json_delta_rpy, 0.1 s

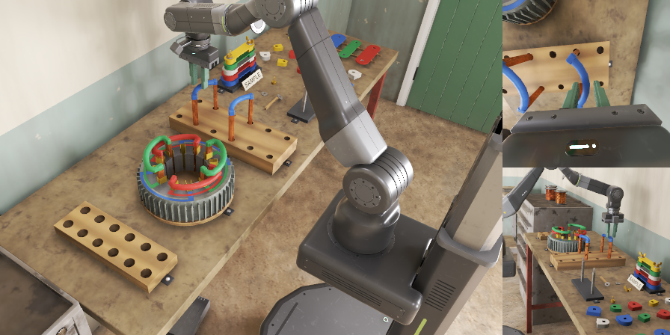R 672 -147 157, 0 1 -100, 100 1 0, 27. Base. Camera -65 776 891, 37 -64 -67, -84 -54 5

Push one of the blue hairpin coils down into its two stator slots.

{"arm": {"position": {"x": -0.2, "y": 0.3, "z": -2.3}, "rotation": {"roll": -0.2, "pitch": -0.1, "yaw": 0.0}, "grip": 0.19}}
